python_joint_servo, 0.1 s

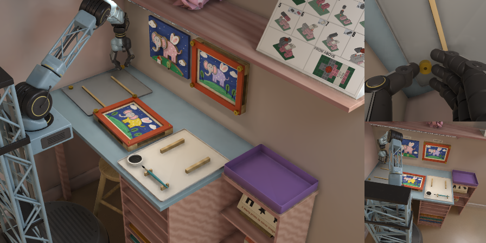R joints -12 54 29 77 -27 56 -108, 769 390 101, 0 2 -100, -90 44 1, 21, tips 0 -22 176, 30 17 177, 0 22 179, -30 19 178. Torso joints 473. Base. Camera -567 -1776 1482, 52 63 -58, 77 -64 0
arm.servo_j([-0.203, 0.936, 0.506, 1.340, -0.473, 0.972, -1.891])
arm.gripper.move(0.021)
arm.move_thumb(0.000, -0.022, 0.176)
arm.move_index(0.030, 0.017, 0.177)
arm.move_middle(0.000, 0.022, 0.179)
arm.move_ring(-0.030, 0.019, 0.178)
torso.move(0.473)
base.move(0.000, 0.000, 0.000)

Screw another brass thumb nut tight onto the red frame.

arm.servo_j([-0.126, 0.884, 0.511, 1.451, -0.470, 0.927, -1.922])
arm.gripper.move(0.006)
arm.move_thumb(0.000, -0.018, 0.175)
arm.move_index(0.030, 0.017, 0.178)
arm.move_middle(0.000, 0.015, 0.177)
